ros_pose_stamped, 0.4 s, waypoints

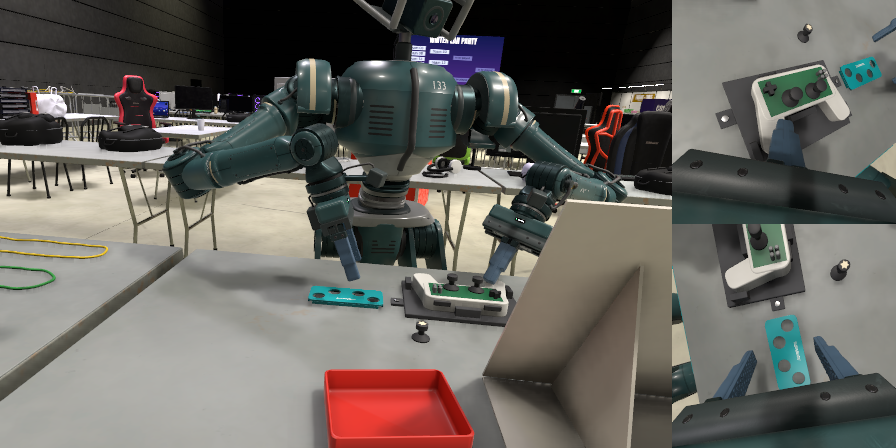R 399 -156 67, 7 35 -93, 98 -20 0, 79. L 408 92 49, 28 -54 -79, -72 -66 20, 0. Base. Camera 1092 -288 330, -95 14 -27, 13 99 5
right_pose: {position: {x: 0.3986, y: -0.1558, z: 0.0673}, orientation: {x: -0.760, y: -0.623, z: -0.143, w: 0.114}}
right_gripper: {position: 0.0785}
left_pose: {position: {x: 0.4084, y: 0.0921, z: 0.0491}, orientation: {x: 0.879, y: -0.354, z: 0.242, w: 0.210}}
left_gripper: {position: 0.0000}
base: {forward: 0.0000, left: 0.0000, turn_left: 0.000}

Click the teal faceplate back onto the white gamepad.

right_pose: {position: {x: 0.3982, y: -0.1636, z: 0.0335}, orientation: {x: -0.761, y: -0.623, z: -0.141, w: 0.114}}
left_pose: {position: {x: 0.4086, y: 0.0919, z: 0.0372}, orientation: {x: 0.882, y: -0.353, z: 0.232, w: 0.208}}
left_gripper: {position: 0.0005}
base: {forward: -0.0001, left: 0.0000, turn_left: 0.000}
